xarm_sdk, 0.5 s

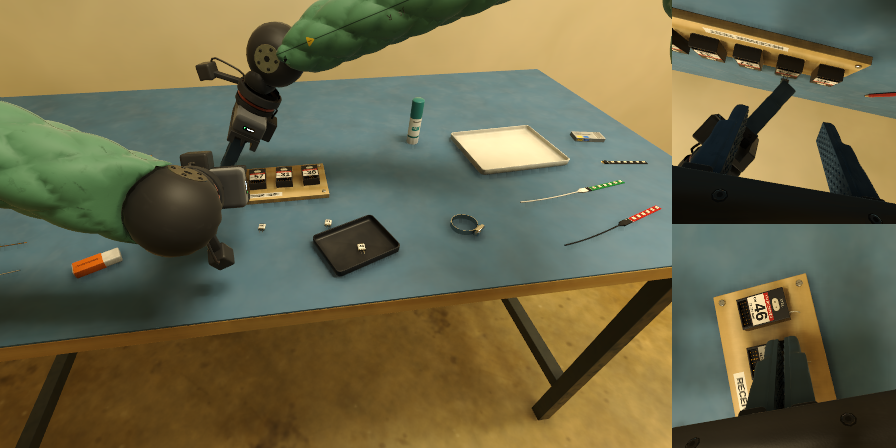R 725 29 47, 6 51 -86, 99 -13 0, 3. L 629 41 87, 90 -11 -42, 12 99 0, 60. Camera 142 -20 405, 72 -18 -67, -25 -97 0
right.set_servo_cartesian([725.4, 28.9, 47.0, -180.0, -30.6, 82.8])
right.set_gripper_position(27)
left.set_servo_cartesian([629.2, 40.9, 86.6, -179.7, 64.9, 173.2])
left.set_gripper_position(462)

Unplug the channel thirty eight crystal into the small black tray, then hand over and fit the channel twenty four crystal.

right.set_servo_cartesian([725.3, 28.4, 39.8, -179.8, -30.3, 82.7])
right.set_gripper_position(4)
left.set_servo_cartesian([629.4, 40.7, 86.4, -179.7, 64.9, 173.2])
